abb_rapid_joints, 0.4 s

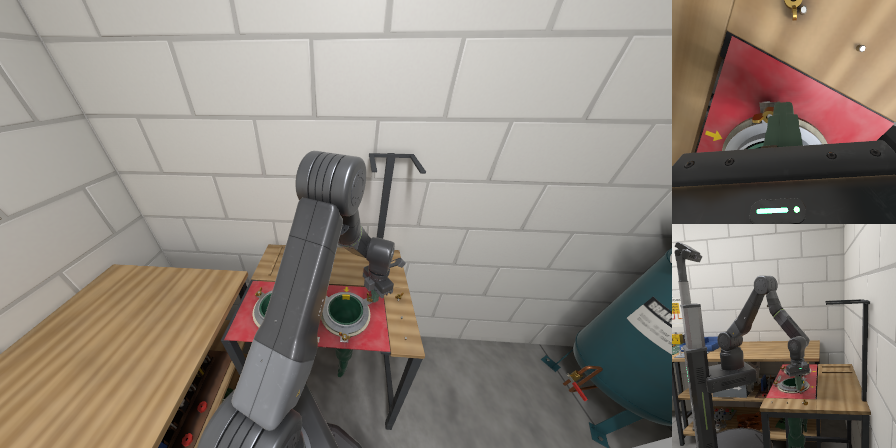R joints 60 49 88 0 42 37, 255 -468 44, 0 0 -100, -99 11 0, 0. Torso joints 428. Camera -96 -53 728, 68 -47 -56, -57 -82 0
MoveAbsJ [59.9,49.2,88.2,-0.5,42.4,36.7], vmax, fine, tool0;
g_MoveTo 0.0;
Set_torso [428.0];

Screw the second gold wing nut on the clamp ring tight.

MoveAbsJ [56.2,47.6,92.3,0.1,40.0,33.3], vmax, fine, tool0;
g_MoveTo 0.2;
